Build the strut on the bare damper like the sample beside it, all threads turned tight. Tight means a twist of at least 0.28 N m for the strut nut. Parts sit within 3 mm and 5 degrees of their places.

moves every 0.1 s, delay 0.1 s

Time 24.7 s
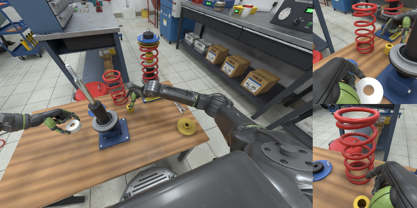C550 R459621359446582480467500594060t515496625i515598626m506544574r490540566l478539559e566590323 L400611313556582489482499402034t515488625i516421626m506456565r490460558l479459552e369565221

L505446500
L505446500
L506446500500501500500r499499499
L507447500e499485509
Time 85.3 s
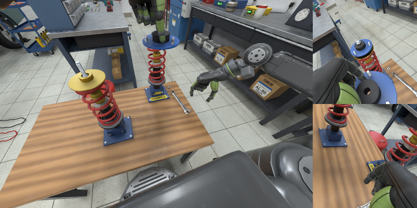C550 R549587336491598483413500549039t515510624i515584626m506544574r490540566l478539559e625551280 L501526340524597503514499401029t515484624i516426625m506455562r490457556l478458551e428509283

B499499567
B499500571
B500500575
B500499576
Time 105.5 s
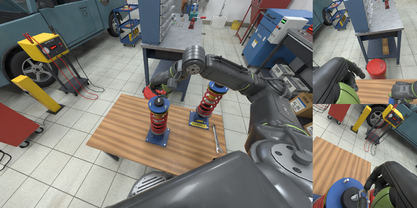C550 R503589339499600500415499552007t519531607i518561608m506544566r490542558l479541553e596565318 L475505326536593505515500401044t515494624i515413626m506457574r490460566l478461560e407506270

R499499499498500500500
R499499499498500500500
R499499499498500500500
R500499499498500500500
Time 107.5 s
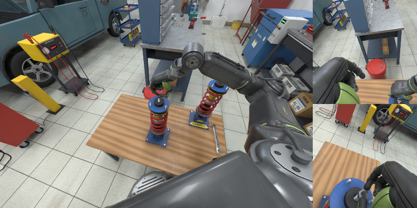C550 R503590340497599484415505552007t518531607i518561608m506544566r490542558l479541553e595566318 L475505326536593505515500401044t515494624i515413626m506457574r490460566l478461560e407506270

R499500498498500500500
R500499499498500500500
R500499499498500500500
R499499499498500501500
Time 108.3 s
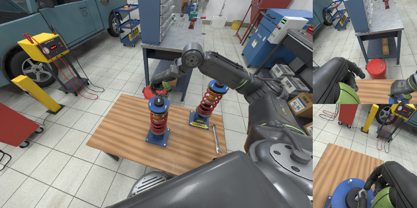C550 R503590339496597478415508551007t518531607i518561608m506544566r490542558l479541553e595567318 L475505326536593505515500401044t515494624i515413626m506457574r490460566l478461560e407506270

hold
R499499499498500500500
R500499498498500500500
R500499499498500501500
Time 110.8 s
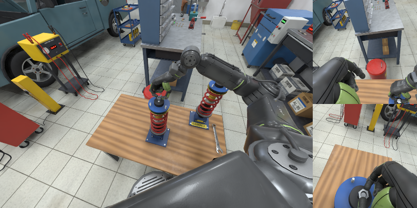C550 R503594339494594467414512550007t518531607i518560608m506544566r490542558l479541553e595569318 L475505326536593505515500401044t515494624i515413626m506457574r490460566l478461560e407506270

R499503498
Rt499503498
R499499498t499504497i501495498m500500499
Rm500500498r500501499l500501499
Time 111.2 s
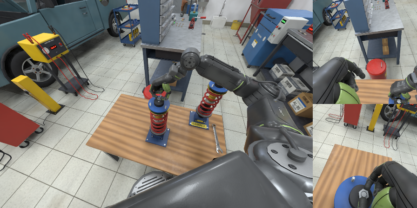C550 R503595339494594467414512550007t518531607i518561607m506544566r490542558l479541553e595570318 L475505326536593505515500401044t515494624i515413626m506457574r490460566l478461560e406506270

Rr500501498
Rm500500498
hold
hold
Rt500502499i500497499
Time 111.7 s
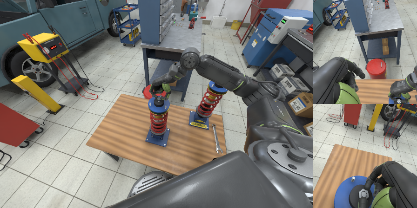C550 R503595339494594467414512550007t517531607i518561608m507544563r490543557l478541552e594570318 L475505326536593505515500401044t515494624i515413626m506457574r490460566l478461560e406506270

Rt500501500i500499500m500500501
R500499498t500498500i500502500
Rt500496500i500504500
Rt500495500i500505500
Ri499505500m500499503r500499502l500499502
Rm500499506r500497504
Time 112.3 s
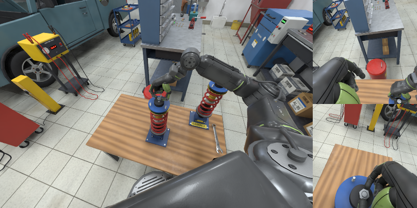C550 R503595339494594467414512550012t517527607i518564608m507544564r490543557l478541552e595570318 L475505326536593505515500401044t515494624i515413626m506457574r490460566l478461560e407506270

Rt500500499m500499507r500498506l500498505
Rm500500506r500500504l500499504
R499499499501500500500r500500503l500500502
R499499499503500499500m500500502r500500502l501500502
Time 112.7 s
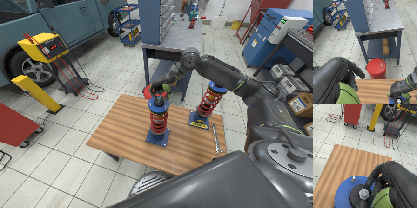C550 R503595339494594467414512550014t517526606i518567608m507543572r490541562l478539556e595570318 L475505326536593505515500401044t515494624i515413626m506457574r490460566l478461560e407506270

R499499498505500499500r500500502
R500499498509500499500m500500501r500500502
R500500497513499498500r500500502l500500502
R500500497514499497500
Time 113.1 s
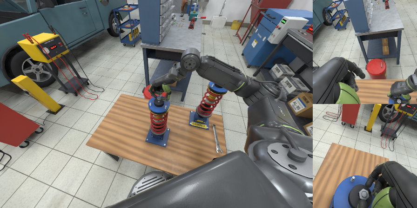C550 R503595339495596474414509551014t517526606i518567608m506543574r490541565l479539558e595569317 L475505326536593505515500401044t515494624i515413626m506457574r490460566l478461560e407506270

R499500497514499498500
R499500497513499498500
R500500497510500498500
R500500498506500499500
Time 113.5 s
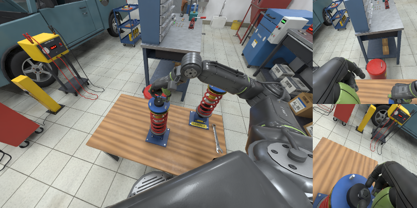C550 R503596339499600494414502551014t517526606i518567608m506543574r490541566l478539560e597569317 L475505326536593505515500401044t515494624i515413626m506457574r490460566l478461560e407506270

hold
hold
hold
Rt500505500i500495500
hold
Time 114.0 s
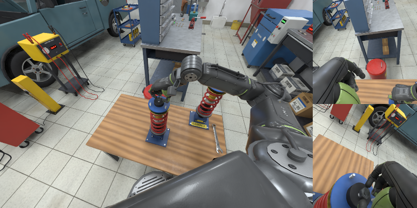C550 R504596339500600500414500551014t517526606i518567608m506543574r490541566l478539560e597569316 L475505326536593505515500401044t515494624i515413626m506457574r490460566l478461560e407506270

Ri500495500
Rt500502500i500496500
Ri500500499
Rt500498500i500498499
Rt500501499i501496498m500500498r500500498l500500498
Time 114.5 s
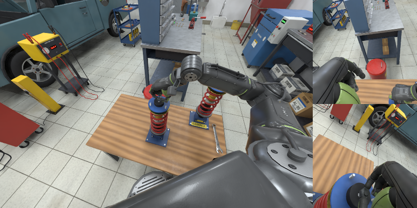C550 R504596339500600499414500551008t517530606i518563608m507543574r490541566l478539560e597569316 L475505326536593505515500401044t515494624i515413626m506457574r490460566l478461560e407506270

Rt500504497i501493497m500500497r500500497l501500497
R500499498500510500500m500500497
R500499497500529500500t501506498i502492497m500500497r500500497l501501497
R500499497500544499500m500500497r500500497
R500499497500551500500i501492497m500500497l500500498
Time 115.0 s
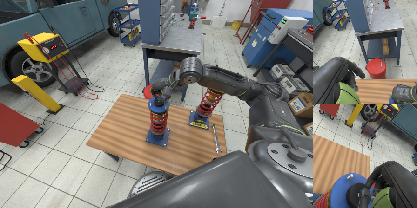C550 R504597339500600499431500573006t517532606i518562608m507543570r490540562l479540556e593570319 L475505326536593505515500401044t515494624i515413626m506457574r490460566l478461560e407506270

R499499497501552500500m500500497r500500497l500500498e456502524
R499499496500551500500m500500497l500500498e455486525
R498499496500548499500e458463525
R498500497500545499500m500500497r499501498l500501498e461442521
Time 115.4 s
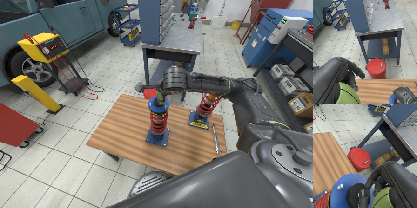C550 R504597339499600499500501600006t518532606i518562608m507543566r491540559l479540553e575564329 L475505326536593505515500401044t515494624i515413626m506457574r490460566l478461560e407506270

R498499497500542499500e464437514 Le500502501
R499499497500544499500e463445508
R499499498500548499500m500501499r500501499l500501499e461454503
R498499498500540499500e468466500
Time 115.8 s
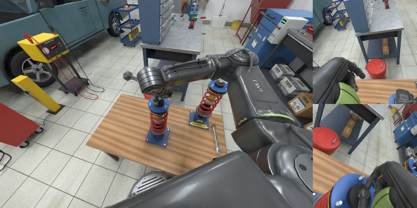C550 R504597338499600500561501579006t518532606i518562608m507543564r490541557l478541552e560540333 L475505326536593505515500401044t515494624i515413626m506457574r490460566l478461560e407506270

R499499498500521499500
R499499499500506500500r500501499
hold
hold
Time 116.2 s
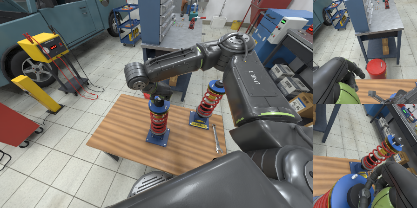C550 R504597338500600500581500559006t518532606i518562608m507544563r490542556l478542551e556537333 L475505326536593505515500401044t515494624i515413626m506457574r490460566l478461560e407507270

Rt500502499i501495498e498495499
Rt500500499i500499500
Rt500498500i500502500
Rt500495501i500504500
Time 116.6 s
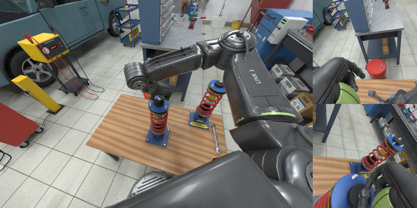C550 R504597338500600500581500559006t518532606i518562608m507544563r490543556l478542551e556535333 L475505326536593505515500401044t515494624i515413626m506457574r490460566l478461560e407507271

Rt500495502i500505500
Rt500497500
Rm500499505r500500503l500498504
Ri500500499m500500506r500499504l500499503
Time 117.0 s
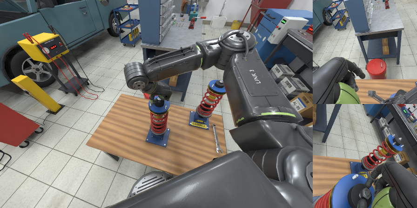C550 R503597338500600500580500559014t518527607i518567609m507544563r490543556l478542551e556535333 L475505326536593505515500401044t515494624i515413626m506457574r490460566l478461560e407507270

R501499498500492500500m500500507r500498507l501498505e503488497
R501499499500479500500m500500506l500500503e510482495
R501498500500465500500m500500505r500501503l500500503
R501498500500453500500r500500502l500500502e536495493
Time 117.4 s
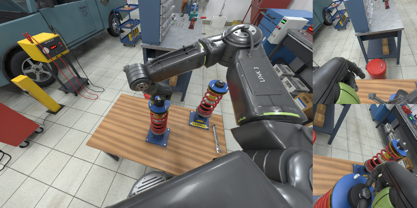C550 R504597338500600500571500570014t518527606i518567608m507544571r490541563l478540556e558531332 L475505326536593505515500401044t515494624i515413626m506457574r490460566l478461560e407506270

R502499500500447500500r500500502
R502499499500444500500e555503484
R501499499500444500500r500499501l501500501
R500499500500446501500
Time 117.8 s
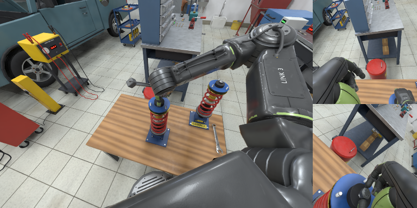C550 R504597339500600499503501600014t518527606i518567608m507544574r490541565l478540558e576530327 L475505326536593505515500401044t515494624i515413626m506457574r490460566l478461560e407507270

R499499500500449501500e545513477
R499499500500454500500l500499501
R499498500499458500500
R499499500499461501500
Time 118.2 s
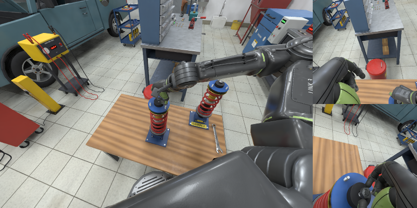C550 R503597339501600500434501575014t518527606i518567608m507544574r490540566l479540559e595535318 L475505326536593505515500401044t515494624i515413626m506457574r490460566l478461560e406507271

R498499501500463501500
R499499500500464500500
R498498500500463500500
R498498499500461501500e491520510
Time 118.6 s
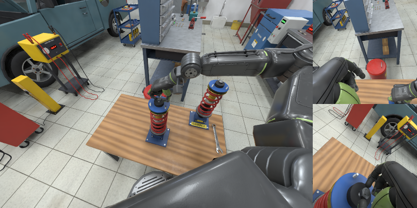C550 R503597340501600499404501528014t518527606i518567608m507544574r490540566l479539560e599538316 L475505326536593505515500401044t515494624i515413626m506457574r490460566l478461560e406507271

R498499498500458501500e486527514
R499500498500453500500
R498499498500448500500
R498499497500444500500
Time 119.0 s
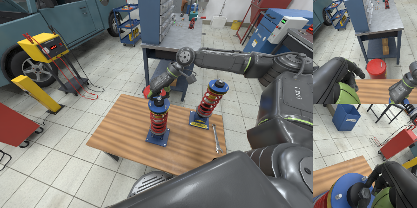C550 R503596340500600499410500457014t518527606i518567608m507544574r490540566l479539560e589547324 L475505326536593505515500401044t515494624i515413626m506457574r490460566l478461560e406506270

R498499497500444500500e453502522
R498499497500444500500
R499498497501445500500e452494515
R500499498501462500500
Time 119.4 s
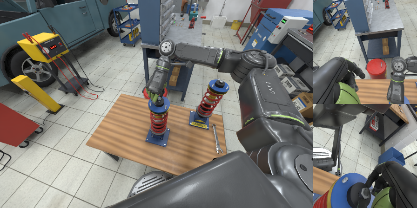C550 R502596339499600499461499408014t518527606i518567608m507544574r490540566l479539560e574548330 L475504326536593505515500401044t515494624i515413626m506457574r490460566l478461560e407506270

R500498499501485499500
hold
hold
hold
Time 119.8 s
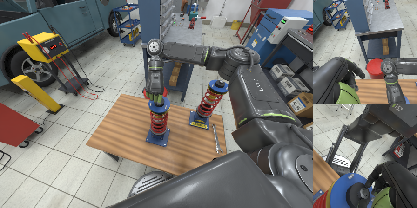C550 R502596339500600500494500400014t518527606i518567608m507544574r490540566l479539560e566547333 L475505326536593505515500401044t515494624i515413626m506457574r490460566l478461560e407506270

hold
Rt500505500i500495500
hold
Ri500495500
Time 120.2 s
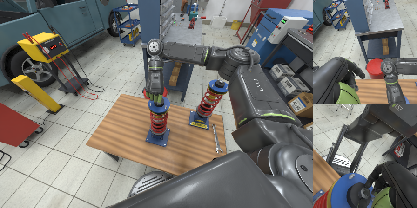C550 R502596339500600500494500400012t518528606i518566608m507544574r490540566l479539560e566547333 L475505326536593505515500401044t515494624i515413626m506457574r490460566l478461560e407506270

Ri501497500
Rt500499499i500498499
Rt500501499i501496498m500500498r500501498l500500498
Rt500505498i501494497m500500497r500500497l501500497
Rm500500497r500500497
R501500499500508500500t501506498i501492497m500500497r500500497l501501497
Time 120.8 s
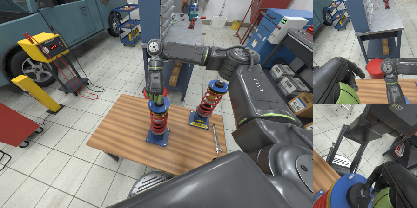C550 R502596339500600500494500400007t517531606i518562608m507544572r490540564l479539558e566546333 L475505326536593505515500401044t515494624i515413626m506457574r490460566l478461560e407506270

R501500500500529500500m500500497r500500497
R501500500500547500500m500500497r500500497l500500498e538501489
R501500500500553500500m500500497r500500497l500500498
R502500500500554500500e544497481
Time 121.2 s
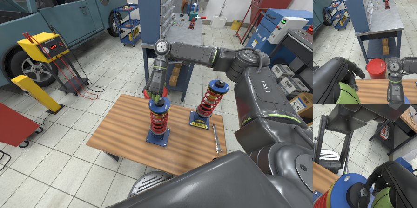C550 R503596339500600500458500409006t518531606i518562608m507544568r490540560l479540555e576547330 L475505326536593505515500401044t515494624i515413626m506457574r490460566l478461560e407507270

R502500499501555500500m500500497r500501498l500501498
R502500499501553501500e536492478
R501500498500547501500m500500497r499501498l500501498
R501500498500543501500e520487484
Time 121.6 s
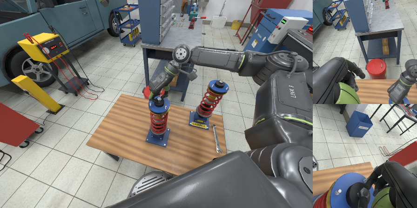C550 R503596340501600500406501467006t518532606i518562608m507544565r490541558l479540552e593545322 L475505326536593505515500401044t515494624i515413626m506457574r490460566l478461560e407507270

R501500498500541500500
R501500497500539500500m500501499r500502499l500501499
R501500497500538500500
R500501497500537500500e496489501
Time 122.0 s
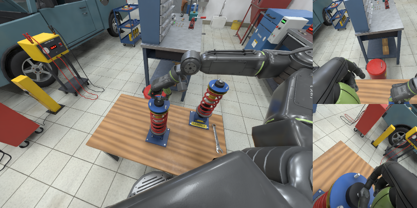C550 R503596340500600500404500527006t518532606i518562608m507544563r490542556l478541551e599540316 L475505326536593505515500401044t515494624i515413626m506457574r490460566l478461560e407506270

R500501497500537500500
R500500497501538500500
R500500497500543500500e474491516
R499500497500548500500
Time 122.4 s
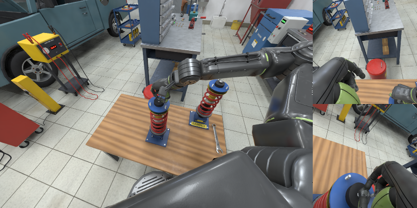C550 R504596340500600500433500574007t518532606i518562608m507545562r490543556l478542551e596536318 L475505326536593505515500401044t515494624i515413626m506457574r490460566l478461560e407506271

R499500497500552499500e450488525
R499500497500554499500e443488523
R498500497501554499500
R498500497501554499500e444492514
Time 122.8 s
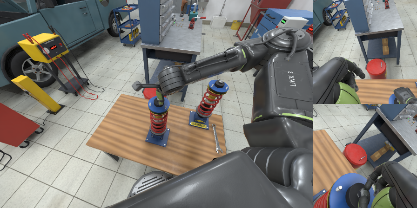C550 R504597339499600499511501599007t518532606i518562608m507545562r490543556l478542551e572531329 L475505326536593505515500401044t515494624i515413626m506457574r490460566l478461560e407507271

R498501497500554499500e446478505
R498500498500553499500e449469497
R498499498501537499500
R499499499501515500500e487494498
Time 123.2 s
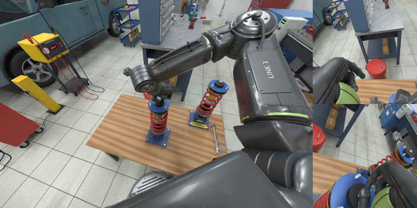C550 R504597338500600500577500564007t518532606i518562608m507545562r490543556l478542551e553522329 L475505326536593505515500401044t515494624i515413626m506457574r490460566l478461560e407507271

hold
hold
Rt500504498i501493496
R499500499t500502499i501497498
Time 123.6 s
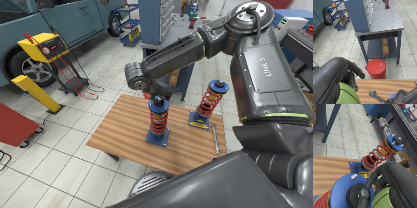C550 R504597338500600500581500559007t518532606i518562608m507545562r490543556l478542551e553521329 L475505326536593505515500401044t515494624i515413626m506457574r490460566l478461560e407507271

Rt500499500i500501500
Rt500497500i500503500
Rt500495500i499505500
Rt500495500
R500499499t500498500m500499503r500499502l500499502
